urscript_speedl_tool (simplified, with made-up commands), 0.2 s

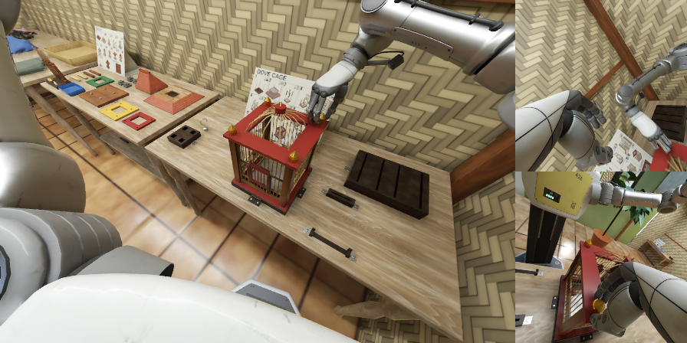R 202 305 476, 0 100 0, -92 0 -40, 27, tips 15 29 134, 26 72 136, 7 71 135, -11 43 71. L 37 3 518, 32 94 13, -87 34 -35, 42, tips 14 -22 134, 25 -80 135, 7 -80 135, -11 -80 131. Base. Camera 584, 0 77 64, 100 0 0

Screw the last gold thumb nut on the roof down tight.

right: speedl(in_tool([0.001, 0.000, 0.003, 0.01, -0.03, 0.20]), a=5)
right: rq_move(216)
right: set_thumb([0.003, 0.016, 0.000])
right: set_index([0.001, -0.015, 0.000])
right: set_middle([0.000, -0.011, 0.000])
right: set_ring([0.000, 0.000, 0.000])
left: speedl(in_tool([0.000, 0.000, 0.000, 0.00, 0.00, 0.00]), a=5)
left: rq_move(152)
left: set_thumb([0.000, 0.000, 0.000])
left: set_index([0.000, 0.000, 0.000])
left: set_middle([0.000, 0.000, 0.000])
left: set_ring([0.000, 0.000, 0.000])
set_base([0.000, 0.000, 0.00])
